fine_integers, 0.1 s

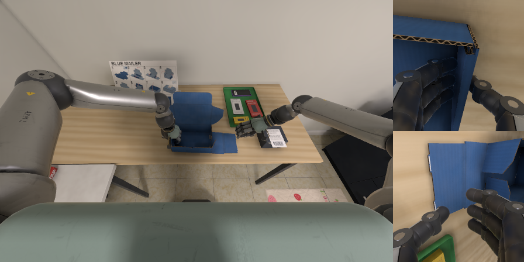R 521 -249 75, 0 67 -74, -2 74 67, 22, tips 0 -21 145, 23 19 146, 0 19 147, -23 19 147. L 509 132 48, 17 1 -99, 1 100 1, 10, tips 0 17 145, 23 -10 147, 0 -11 147, -23 -12 147. Base. Head 0 56. Camera 126 -2 698, 56 0 -83, 0 -100 0
52131,-24930,7539,-357,29276,11233,2211,0,-2104,14484,2303,1851,14649,0,1877,14682,-2303,1880,14682,50936,13161,4813,143,29732,207,1018,0,1671,14533,2303,-1035,14694,0,-1117,14672,-2303,-1208,14659,0,0,0,-15,9773

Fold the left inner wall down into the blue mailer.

52136,-24913,7544,-359,29277,11232,2201,0,-2062,14472,2303,1863,14635,0,1853,14696,-2303,1856,14695,50942,13175,4790,141,29734,206,2541,0,2405,14442,2303,-1952,14617,0,-1935,14594,-2303,-1919,14581,-4,-1,2,-23,9770
